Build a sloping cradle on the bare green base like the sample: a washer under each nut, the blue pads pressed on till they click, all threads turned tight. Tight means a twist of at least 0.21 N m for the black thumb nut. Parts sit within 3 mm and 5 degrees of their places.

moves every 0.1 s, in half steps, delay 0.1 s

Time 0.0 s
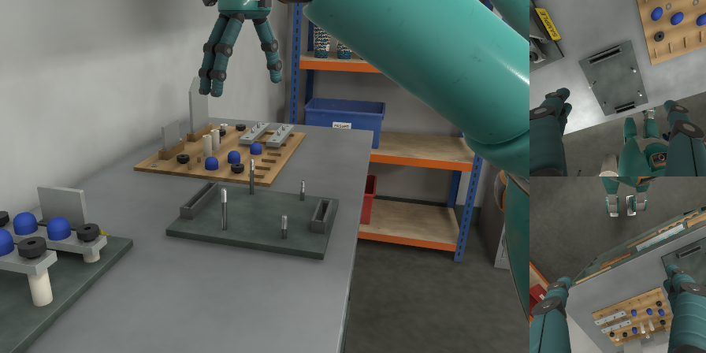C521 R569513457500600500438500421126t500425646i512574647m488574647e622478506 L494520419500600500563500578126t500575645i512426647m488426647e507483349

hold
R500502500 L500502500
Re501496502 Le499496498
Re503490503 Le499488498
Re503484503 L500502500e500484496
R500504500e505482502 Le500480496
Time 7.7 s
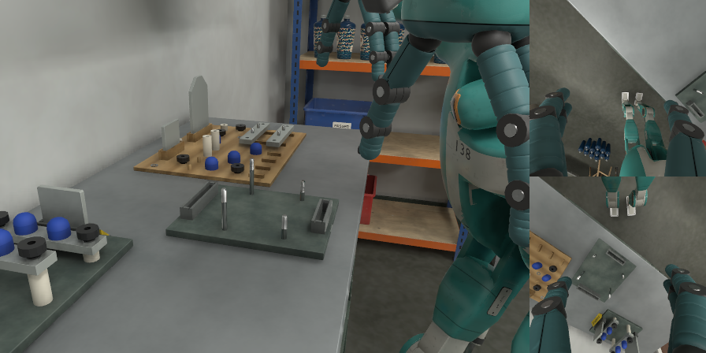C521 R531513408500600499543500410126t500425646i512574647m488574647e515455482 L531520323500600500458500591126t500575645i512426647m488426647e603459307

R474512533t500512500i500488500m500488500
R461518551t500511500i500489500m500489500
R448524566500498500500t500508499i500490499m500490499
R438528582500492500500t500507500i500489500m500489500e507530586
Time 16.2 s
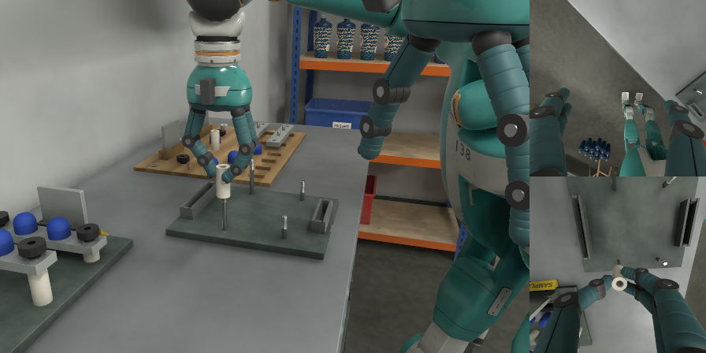C521 R486550399501600500597499474009t500486645i512512646m488512646e504482471 L531520323500600500458500591126t500575645i512426647m488426647e603459307

R500534500
R500542500
R500544500
R500538500e498512496
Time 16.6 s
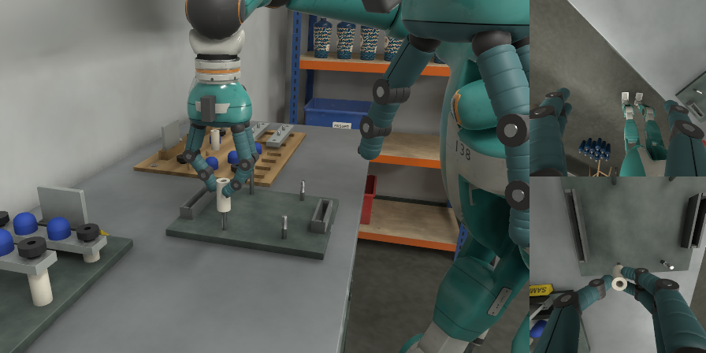C521 R486556399501600500597499474009t500486645i512512646m488512646e503485471 L531520323500600500458500591126t500575645i512426647m488426647e603459307

R500528500
R500516500
R500512500
R500508500
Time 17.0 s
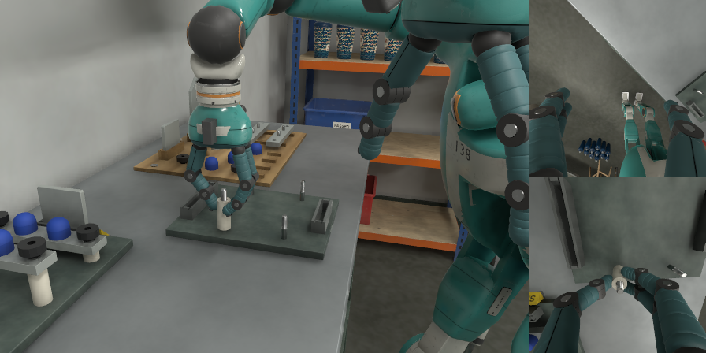C521 R486563399501600500597499474009t500486645i512512646m488512646e503488470 L531520323500600500458500591126t500575645i512426647m488426647e603459307

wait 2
Rt500505498i500496498m500496498
R500500500t500501500i500499500m500499500
R500498500t500499500i500501500m500501500
R500492500t500498500i500502500m500502500
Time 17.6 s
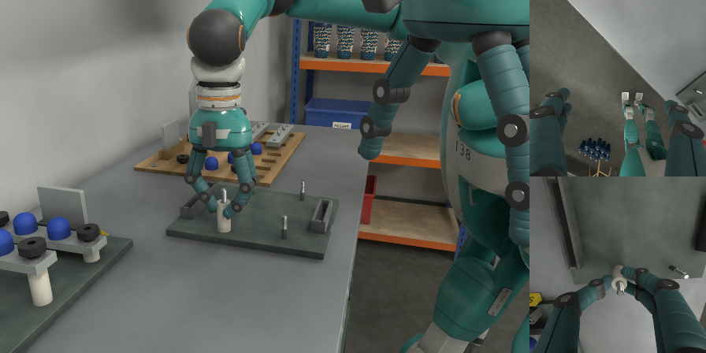C521 R486564399501600500597499474010t500485645i512513646m488513646e503488470 L531520323500600500458500591126t500575645i512426647m488426647e603459307

R500476500t500497500i500504500m500504500
R500458504t500496500i500505500m500505500
R504446522t500494500i500508500m500507500
R509444545i500505500
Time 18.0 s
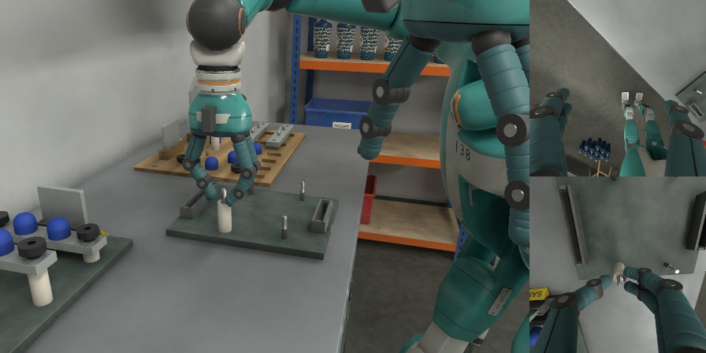C521 R486557400501600500597499474018t500482645i512517646m488517646e503486471 L531520323500600500458500591126t500575645i512426647m488426647e603459307

R513452576e510464578
R518468603i500501500e516466599
R519484615
R521494619
